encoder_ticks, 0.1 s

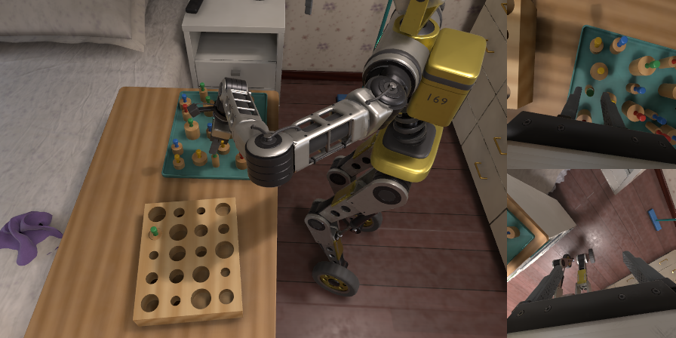R joints -26 132 30 115 124 -73 40, 379 -270 250, 0 0 -100, 0 -100 0, 110. L joints 105 66 -117 118 -110 71 -99, 437 314 103, 28 13 -95, 43 -90 0, 36. Torso joints 418. Base. Camera 13 878 923, 28 -53 -80, -89 -46 -1
1756,3550,2392,3354,3455,1213,2505,110,3239,2798,712,3386,799,2859,922,36,418,0,0,2048

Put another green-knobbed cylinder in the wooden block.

1756,3550,2392,3353,3456,1213,2505,110,3223,2797,707,3381,784,2845,927,36,417,0,0,2048
